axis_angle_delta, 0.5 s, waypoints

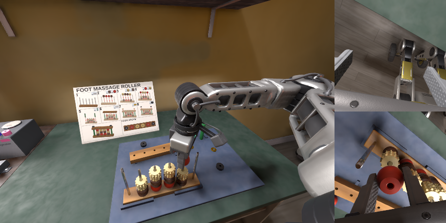R 318 -211 894, 0 0 -100, -57 82 0, 38. L 289 281 1016, 0 0 -100, 0 -100 0, 110. Base. Camera 119 -43 1218, 76 -41 -51, -48 -88 0

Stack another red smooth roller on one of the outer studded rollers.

right position: 0.0 0.0 -4.1; rotation: 0.52 -0.85 0.13 0.2; gripper: 3.0
left position: 0.0 0.0 0.0
base: 0.0 0.0 0.0
